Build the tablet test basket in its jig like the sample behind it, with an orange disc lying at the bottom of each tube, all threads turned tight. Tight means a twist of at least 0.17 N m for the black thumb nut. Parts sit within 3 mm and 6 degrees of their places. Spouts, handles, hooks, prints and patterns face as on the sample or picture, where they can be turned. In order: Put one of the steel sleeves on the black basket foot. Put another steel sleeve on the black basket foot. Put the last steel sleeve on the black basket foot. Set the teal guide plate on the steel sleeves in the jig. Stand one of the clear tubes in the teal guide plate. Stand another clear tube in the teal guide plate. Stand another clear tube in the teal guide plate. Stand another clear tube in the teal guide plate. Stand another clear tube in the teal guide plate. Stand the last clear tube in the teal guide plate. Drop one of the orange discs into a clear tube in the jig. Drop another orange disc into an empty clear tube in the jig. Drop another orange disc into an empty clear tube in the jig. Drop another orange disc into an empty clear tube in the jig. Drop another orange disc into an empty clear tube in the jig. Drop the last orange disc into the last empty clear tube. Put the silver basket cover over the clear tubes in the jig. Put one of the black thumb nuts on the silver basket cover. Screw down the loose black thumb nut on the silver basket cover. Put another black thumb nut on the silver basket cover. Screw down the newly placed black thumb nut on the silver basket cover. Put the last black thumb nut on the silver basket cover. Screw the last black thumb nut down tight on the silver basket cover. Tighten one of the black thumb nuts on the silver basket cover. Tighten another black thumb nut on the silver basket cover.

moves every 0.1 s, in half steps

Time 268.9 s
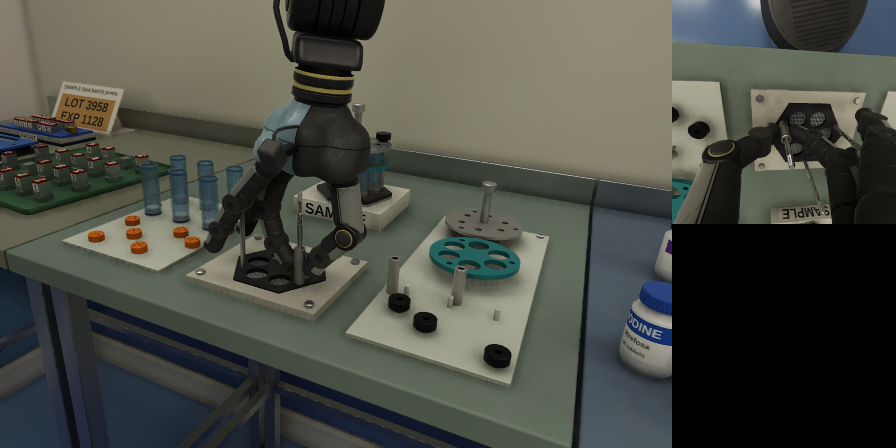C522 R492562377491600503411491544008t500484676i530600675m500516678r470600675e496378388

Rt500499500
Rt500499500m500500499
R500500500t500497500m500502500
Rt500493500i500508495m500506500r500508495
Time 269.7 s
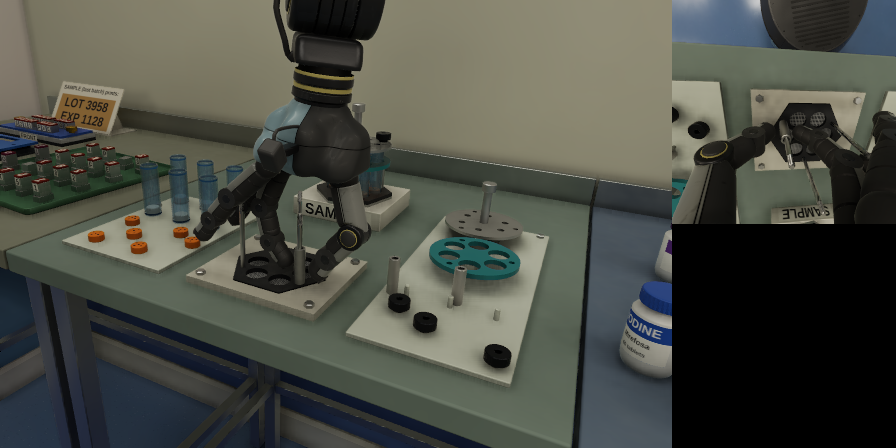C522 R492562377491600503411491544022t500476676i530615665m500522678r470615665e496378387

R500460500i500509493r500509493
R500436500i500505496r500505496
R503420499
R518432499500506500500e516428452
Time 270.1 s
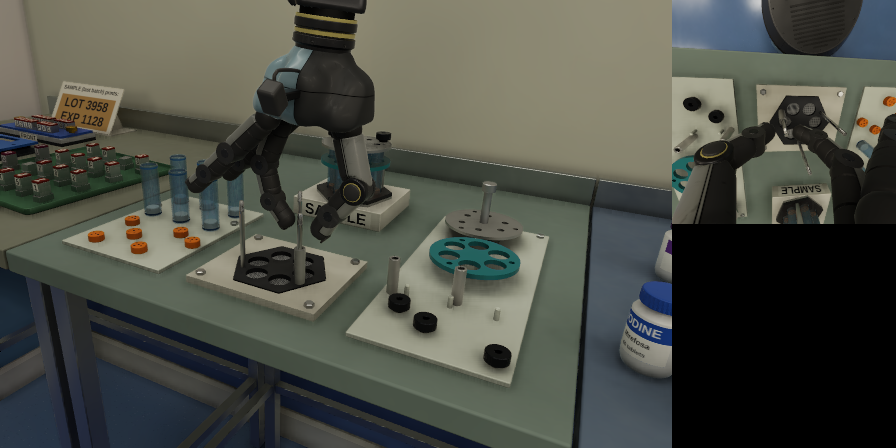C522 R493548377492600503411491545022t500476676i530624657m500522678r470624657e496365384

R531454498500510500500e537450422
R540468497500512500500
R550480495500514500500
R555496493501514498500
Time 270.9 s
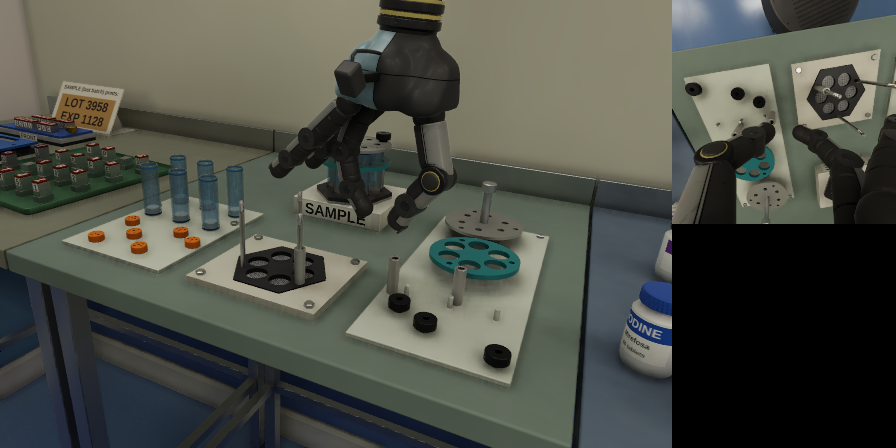C522 R515546375494600504422493563022t500476676i530624657m500522678r470624657e513363348

R531544498501510498500e513544484
R514536502e504536510
R502520501e499520517
R500504500e497502512
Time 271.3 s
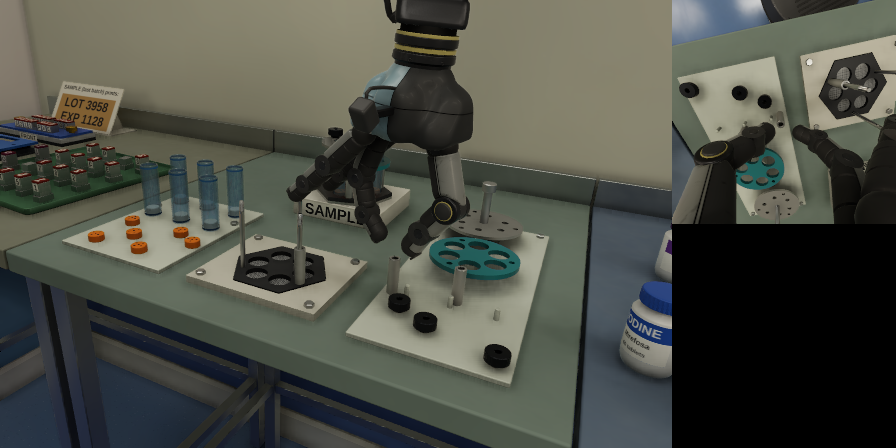C522 R518552375495600504424493565022t500476676i530624657m500522678r470624657e515371346

R498500499500500500500e498496506
Re498498506
hold
hold
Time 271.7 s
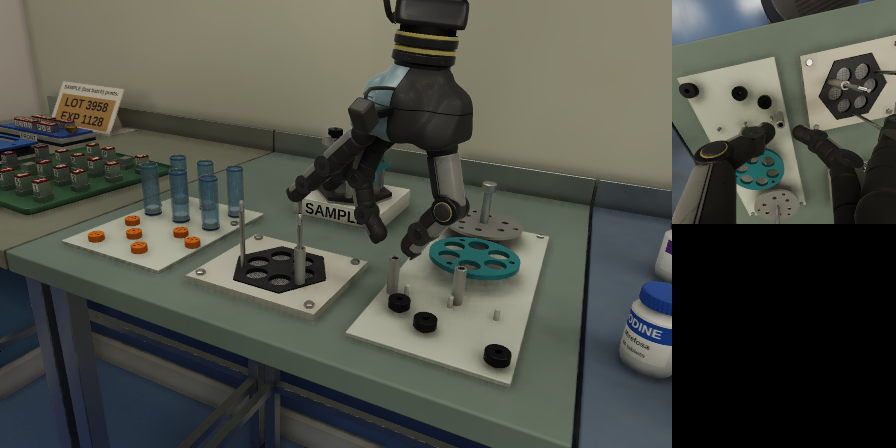C522 R518552375495600504424493565022t500476676i530624657m500522678r470624657e515370346

R502510501
R504522500
R504532500
R504534502
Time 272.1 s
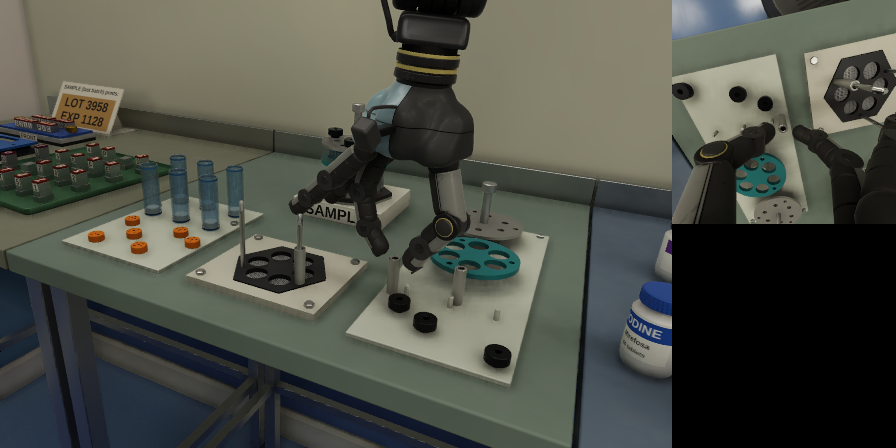C522 R519557375495600504424493565022t500476676i530624657m500522678r470624657e515375346

R500534500
R500528500
hold
R500504500
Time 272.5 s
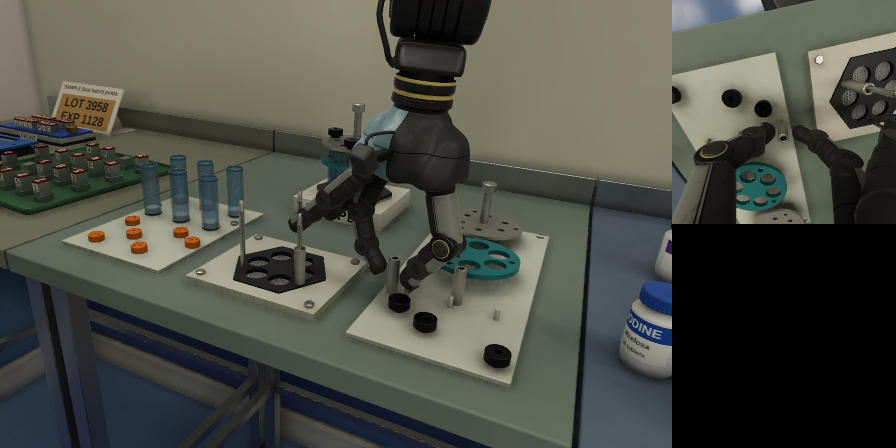C522 R518562375495600504424493565022t500476676i530624657m500522678r470624657e516380347

hold
hold
Rt500501500m500498500
Rt500505500m500495500
hold
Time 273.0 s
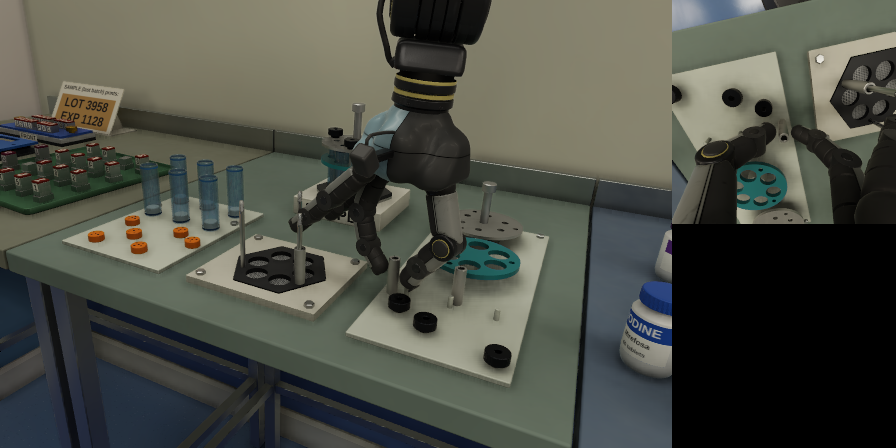C522 R518562375495600504424493565019t500477676i530624657m500520678r470624657e516380347

Rt500505500m500495500
Rt500505500m500495500
Rt500505500m500495500
Rt500499500m500495500
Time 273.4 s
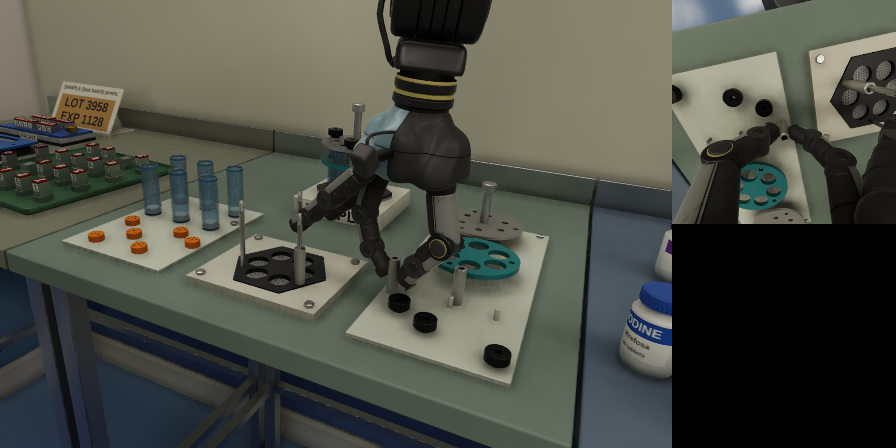C522 R519562375495600504424493565009t500482676i530624657m500515679r470624657e516380347

R497500501t500503499m500496498
Rt500507497i500497503m500490495r500497503
Rt500513495i500493506m500485493r500493506
R500498500i500491508m500485493r500491508
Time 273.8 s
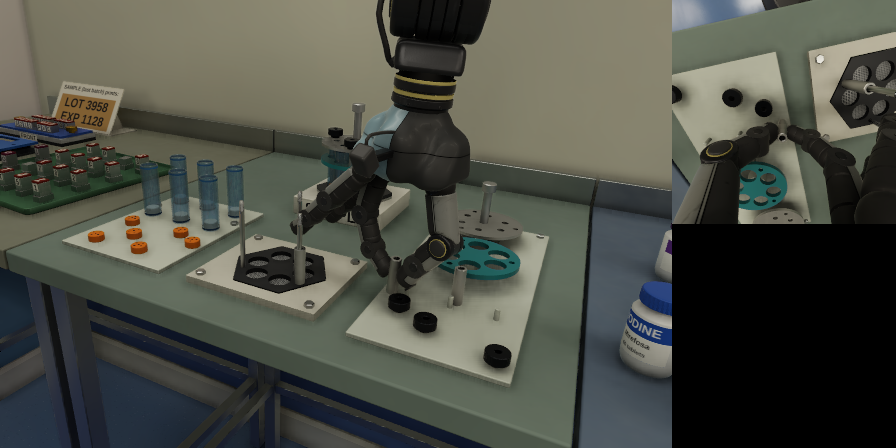C522 R518562375495600504424493565007t500481676i530622660m500512677r470622660e515380348

R500480500t500514495i500492506r500492506
R497460501t500513495i500491506m500486494r500491506
R491444505i500494504m500485494r500494504
R482438512i500498501r500498501
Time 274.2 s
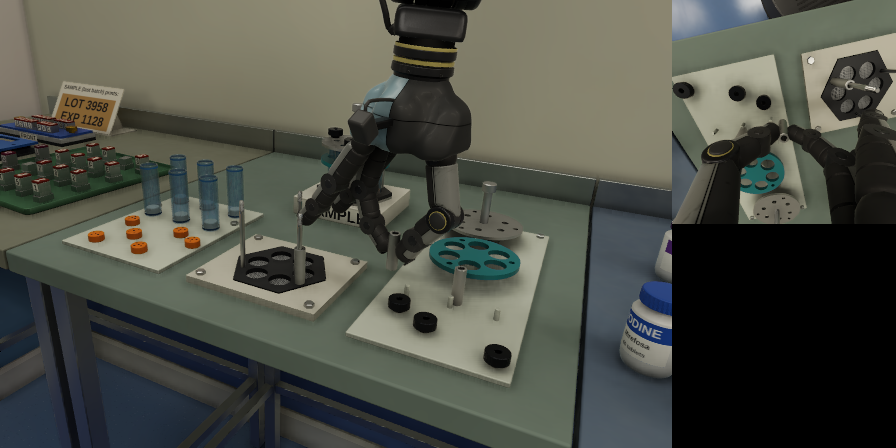C522 R517553375495600505424493565006t500483676i530605672m500513678r470605672e515373348

R465440527
R447446538
R433456550
R427464556
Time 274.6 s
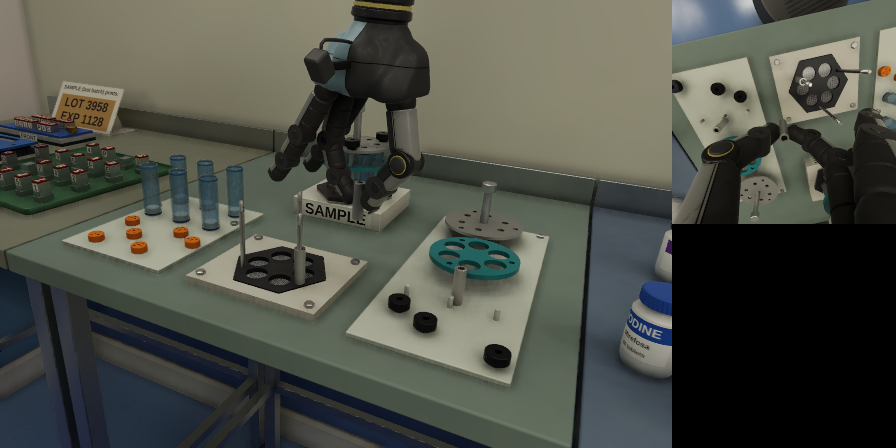C522 R506542384495600505424493565006t500483676i530603674m500513678r470603674e507360362

R421468558
R422470556
R438482545
R462496529
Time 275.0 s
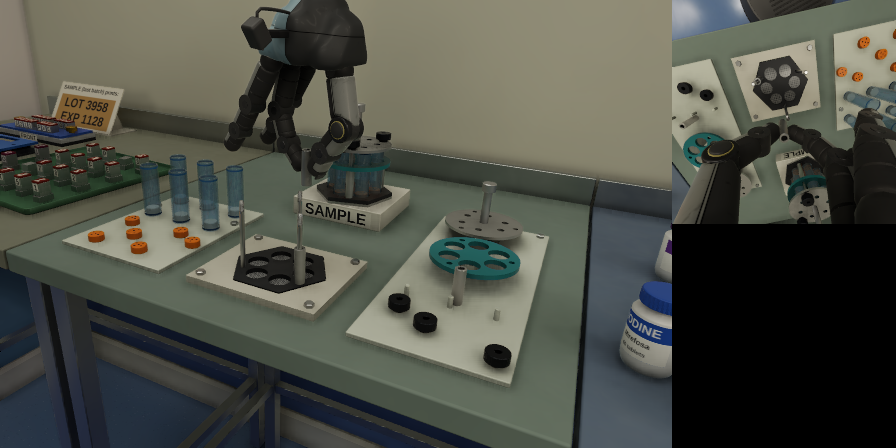C522 R491538395495600505424493565006t500483676i530603674m500513678r470603674e492353384

R482504512
hold
R500500500
hold
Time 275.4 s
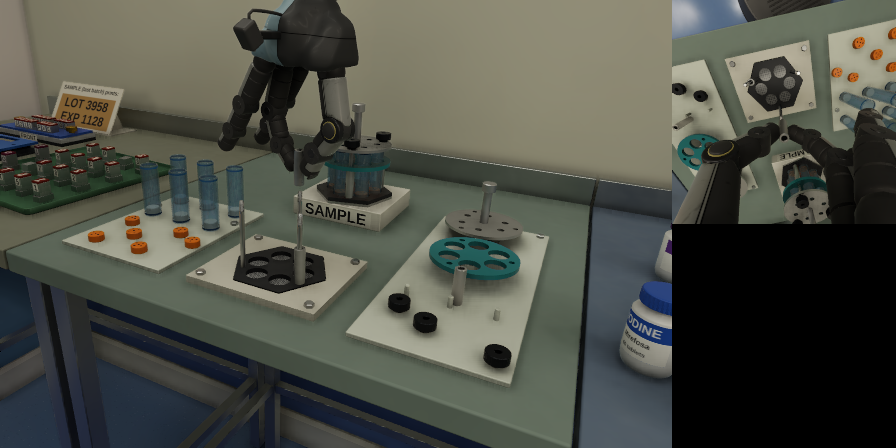C522 R490538396495600504424493565006t500483676i530602674m500513678r470602674e490353387

hold
R502506501497500501500
R503514503497500503500
R503516503
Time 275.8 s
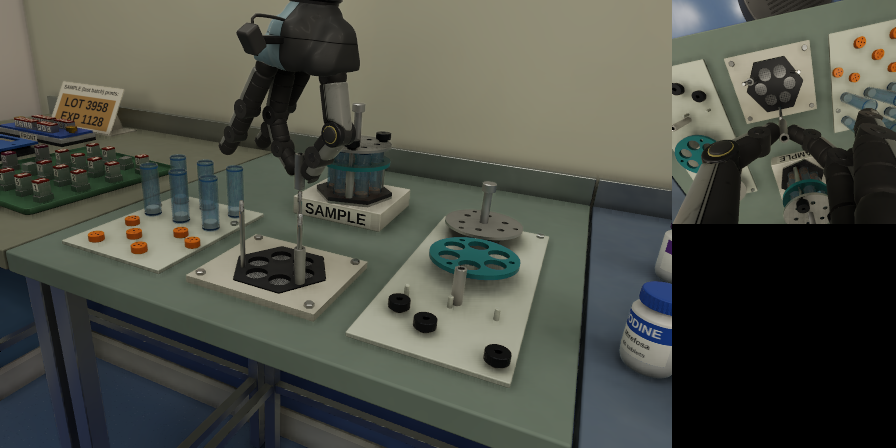C522 R490540397494600503424493565006t500483676i530602674m500513678r470602674e493355384

R502518501
R497524501
R498534499
R500546500
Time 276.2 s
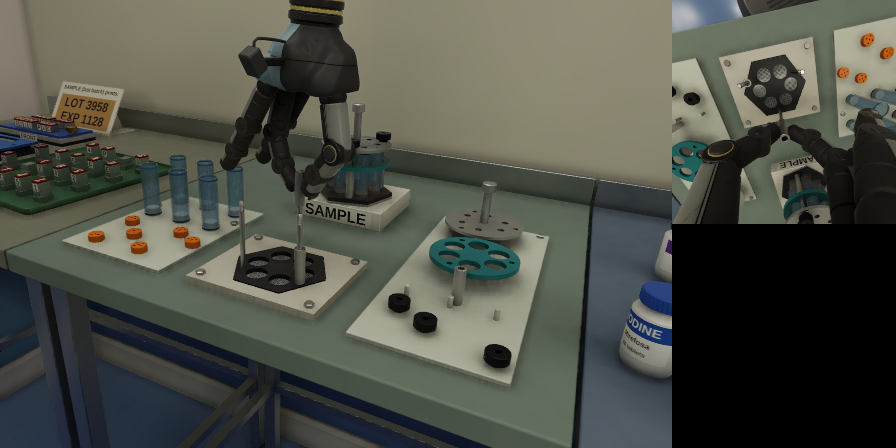C522 R490546397493600503424493565006t500483676i530602674m500513678r470602674e494360385

R500558500
R500560500
R499558502
R500546500
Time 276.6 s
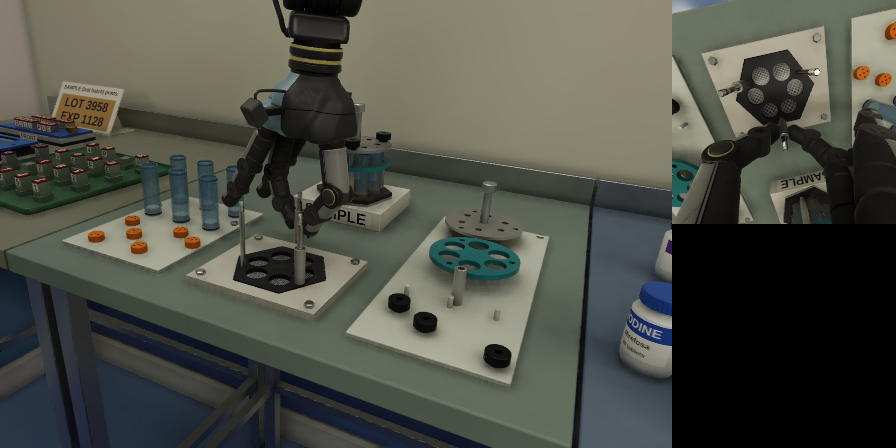C522 R490559396493600503424493565006t500483676i530602674m500513678r470602674e494373389

R500532500
R500516500
hold
hold
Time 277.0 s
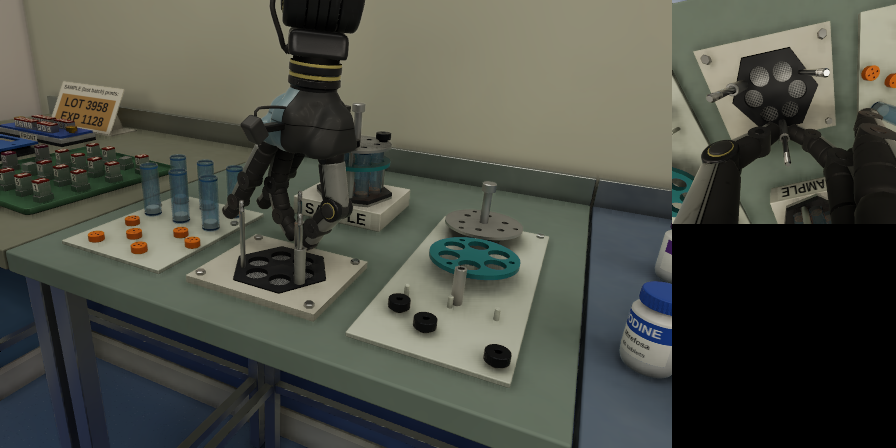C522 R490562396493600503424493565006t500484676i530602674m500513678r470602674e494377390

R500502500498500499500t500509496m500486494
Rt500504499i500502499m500494498r500502499
Rt500499500i500501500m500500501r500501500
Rm500501500
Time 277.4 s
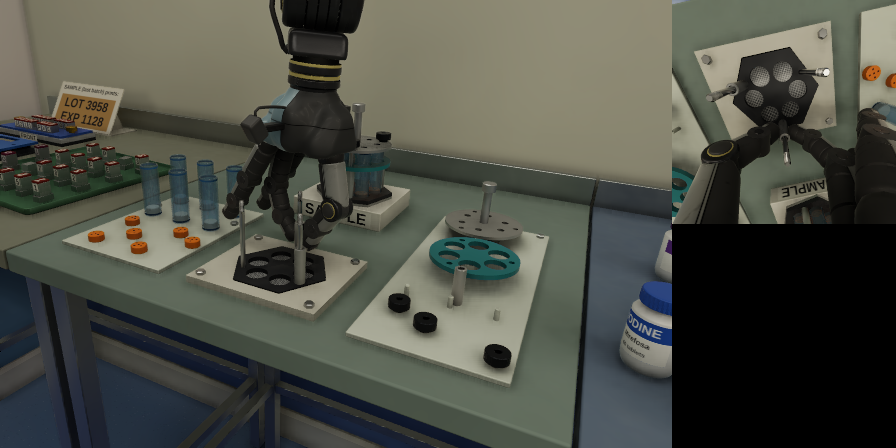C522 R490562396494600502424494565009t500483676i530603674m500515679r470603674e493377391

Rt500499500
Rt500499500i500499500m500500499r500499500
Rt500497500i500504498m500503500r500504498
Rt500493500i500508495m500507500r500508495
Ri500515490r500515490
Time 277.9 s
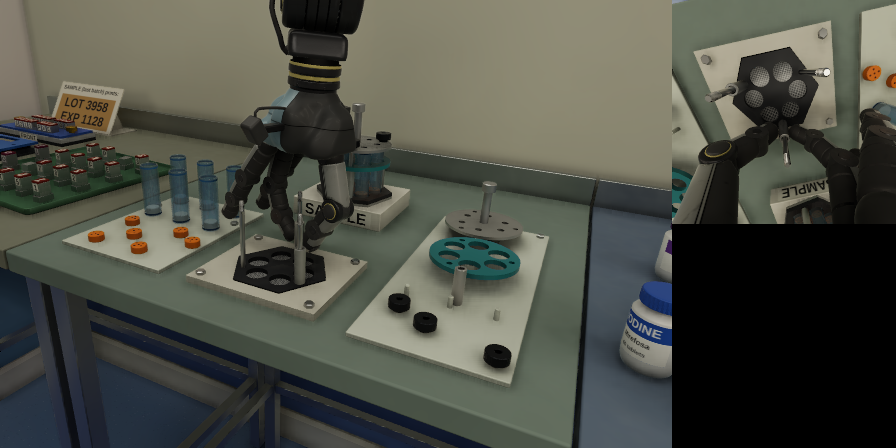C522 R490562396494600502424494565015t500479676i530606672m500518678r470606672e493377391

Rt500497500i500515489m500504500r500515489
R500498500i500512490r500512490
R500484500i500506495r500506495
R500464500i500505496r500505496
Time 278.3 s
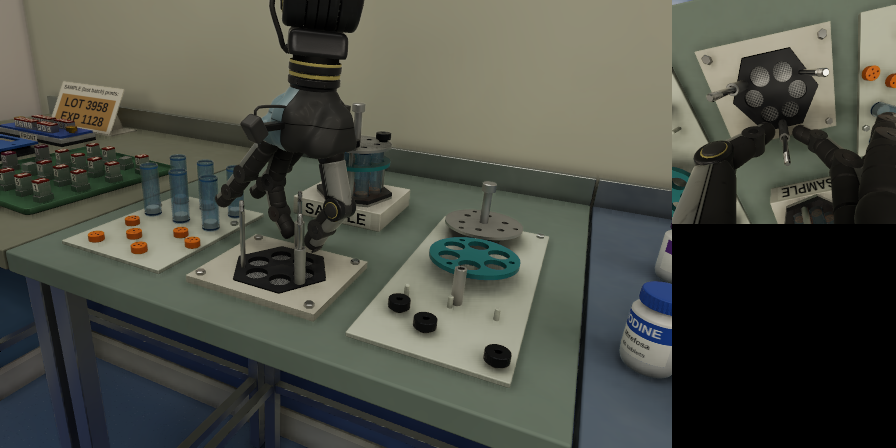C522 R490562396494600502424494565022t500476676i530619662m500522678r470619662e493376391

R500438500
R501418498i500505495r500505495
R521422487500502500500
R547440472500506500500
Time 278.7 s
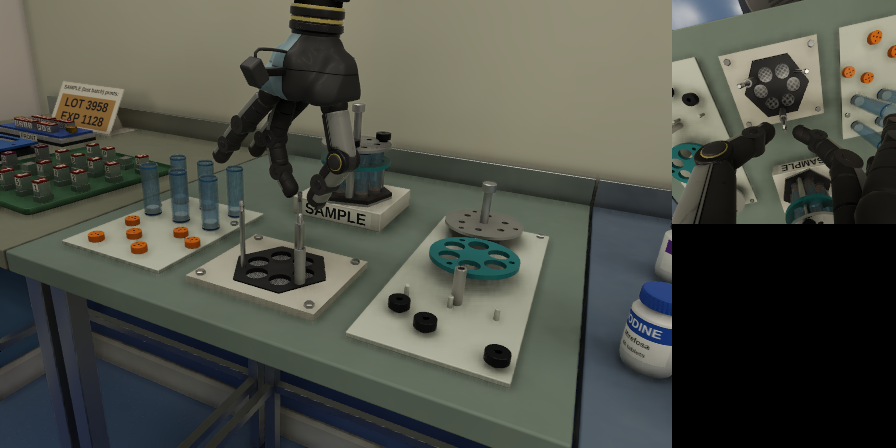C522 R491547396494600502424494565022t500476676i530623658m500522678r470623658e494361386

R570470458502508501500i500501499r500501499
R584496449502510501500
R588510446502510501500
R588514446502510501500
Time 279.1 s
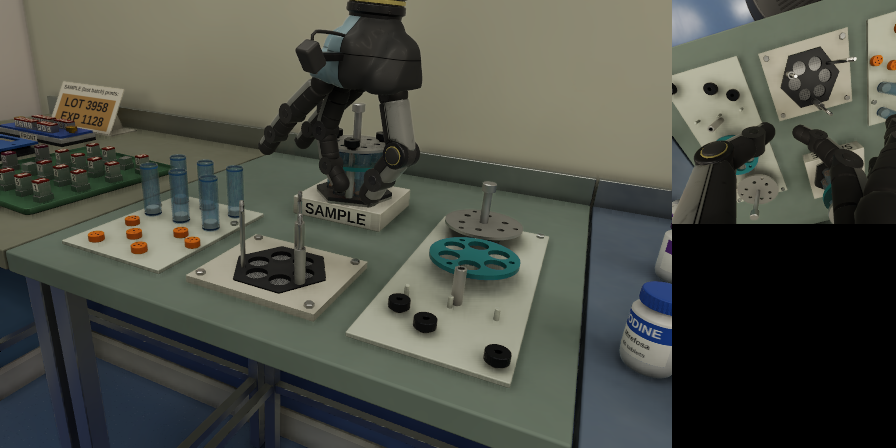C522 R509543386495600504429494570022t500476676i530625657m500522678r470625657e508360360

R588514446502510501500
R590512447503510499500
R584516449501510498500
R575522456501510498500
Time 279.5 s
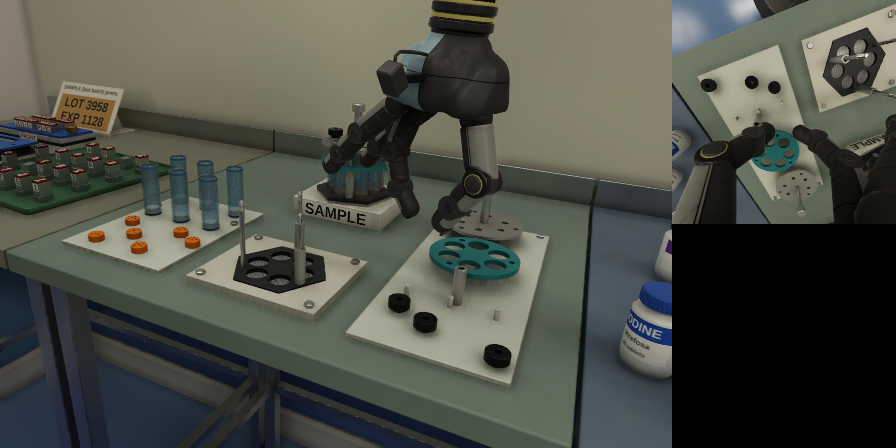C522 R526545375495600505434493575022t500476676i530625657m500522678r470625657e517368334

R549532471
R526536485
R509528495501502498500
hold
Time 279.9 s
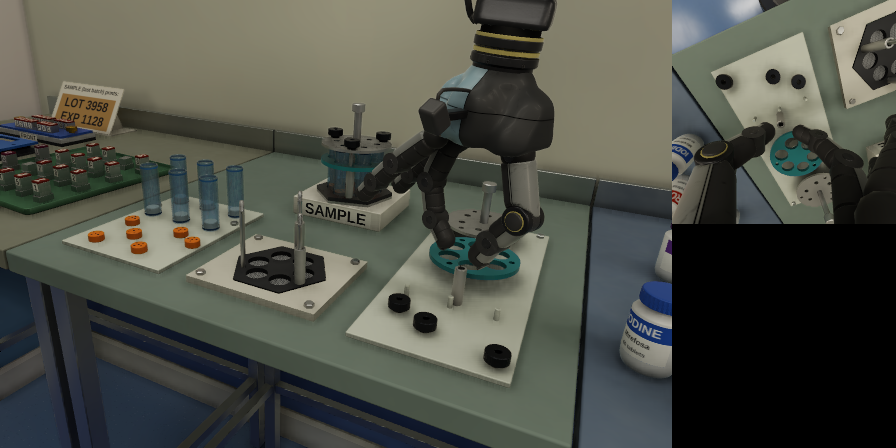C522 R535552370495600505437493577022t500476676i530625657m500522678r470625657e519376326

hold
hold
R504510502
R506522502
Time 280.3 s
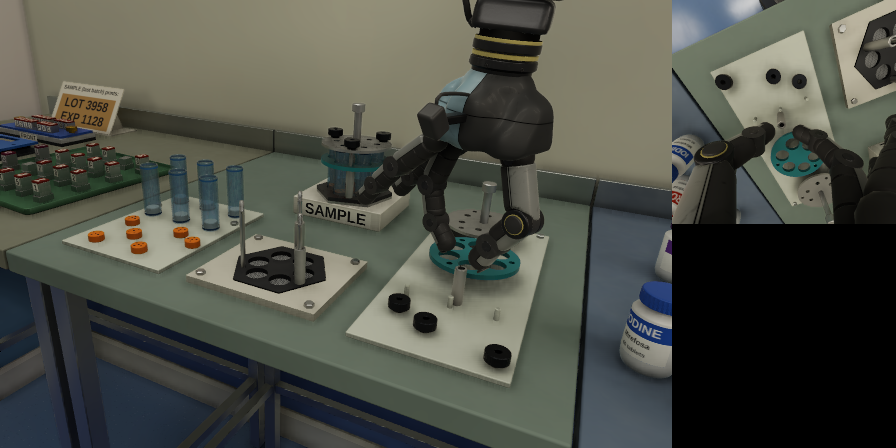C522 R535552369496600505437493577022t500476676i530625657m500522678r470625657e519377327

R504532502
R500534500
R500534500
R499528502
